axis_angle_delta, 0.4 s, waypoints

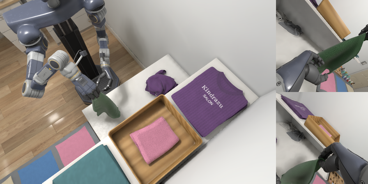R 576 -82 478, 17 5 -99, 95 26 17, 0, tips 14 43 122, 22 56 125, 4 56 125, -13 51 122, -27 53 109. L 466 -32 283, 37 -92 -16, -90 -39 17, 33, tips 15 -23 125, 21 -70 126, 4 -71 125, -13 -71 122, -27 -73 110. Base. Camera 963 -87 1286, -30 21 -93, 58 81 0

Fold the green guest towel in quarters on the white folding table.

right position: 0.0 0.1 0.0; rotation: -0.86 0.51 0.04 0.1; thumb: 0.3 1.6 -0.7; index: -0.1 -1.1 -0.4; middle: 0.0 -0.5 -0.2; ring: 0.0 0.1 0.0; little: 0.0 0.2 0.0
left position: 1.4 -3.0 -0.7; rotation: 0.04 0.92 -0.39 0.1; gripper: 3.3; thumb: 0.0 0.0 0.0; index: 0.1 0.0 0.0; middle: 0.0 0.0 0.0; little: 0.0 0.0 0.0
base: -0.1 0.0 0.0
